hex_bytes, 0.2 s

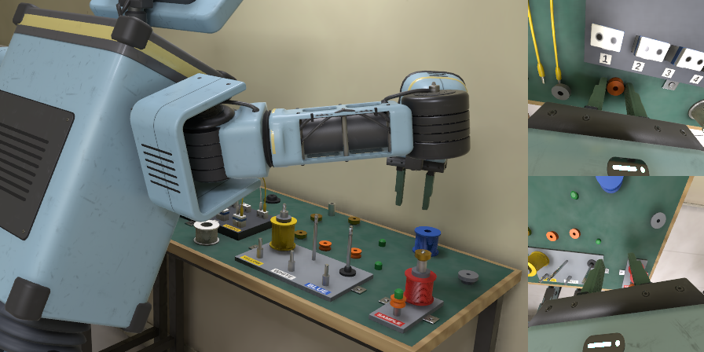R 314 441 1256, 0 100 0, 92 0 -38, 42. L -238 590 1542, -1 100 0, 73 0 -68, 32. Base. Camera 605, 1 30 95, 100 -3 0

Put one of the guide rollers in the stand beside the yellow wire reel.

8008008008008008009E87FF801807800800800FFB800800800
